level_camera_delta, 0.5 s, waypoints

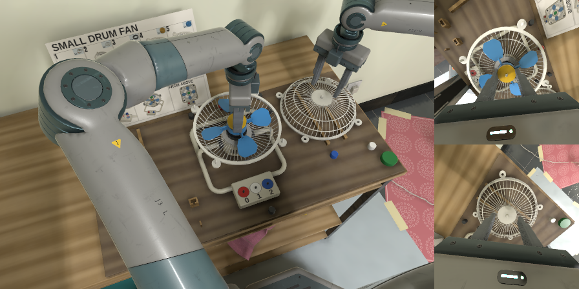R 307 723 630, 0 100 0, 75 1 -66, 64. L 37 689 490, 0 100 0, 1 0 100, 49. Base. Camera 849, -2 86 51, 100 2 0

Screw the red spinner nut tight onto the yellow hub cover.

R499500500500500500500 L500496500500500500514 B500500500
